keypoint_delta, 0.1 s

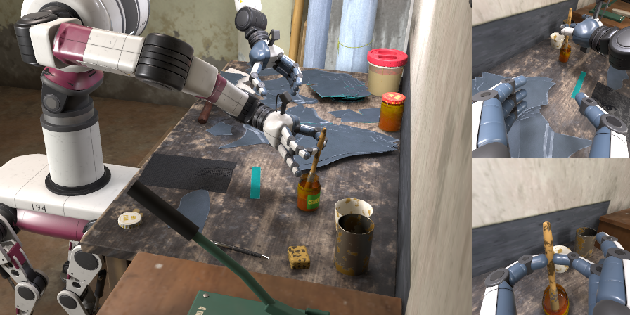R 196 608 1147, 76 19 -62, -63 0 -78, 6, tips 0 -14 128, 23 78 145, 0 9 130, -23 87 141. L 122 585 1459, 33 57 -75, -92 0 -40, 79, tips 0 49 145, 23 -48 147, 0 -47 147, -23 -48 147. Camera 771, 0 48 88, 100 -1 0

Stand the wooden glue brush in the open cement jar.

R498524501497500495504499504t500506497i500501500m500490495r500502499 L500500500496500498504500502t500501500i500500500m500500500r500500500
